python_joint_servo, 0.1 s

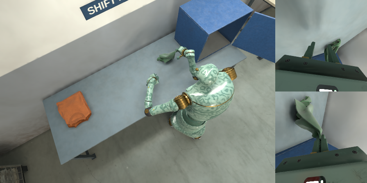R joints 46 -18 -19 117 23 -127 119, 585 -83 256, 82 1 -57, 52 41 75, 3. L joints 35 55 -31 117 91 -71 -40, 508 208 86, 41 -56 -72, 87 1 49, 41. Torso joints 269. Base. Camera -148 629 1547, 39 -10 -92, -48 -87 -11
right.servo_j([0.804, -0.316, -0.325, 2.034, 0.395, -2.219, 2.079])
right.gripper.move(0.003)
left.servo_j([0.619, 0.958, -0.533, 2.041, 1.592, -1.238, -0.698])
left.gripper.move(0.041)
torso.move(0.269)
base.move(0.000, 0.000, 0.000)

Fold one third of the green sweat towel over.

right.servo_j([0.807, -0.324, -0.336, 2.045, 0.394, -2.242, 2.121])
right.gripper.move(0.000)
left.servo_j([0.621, 0.965, -0.528, 2.030, 1.626, -1.239, -0.721])
torso.move(0.268)
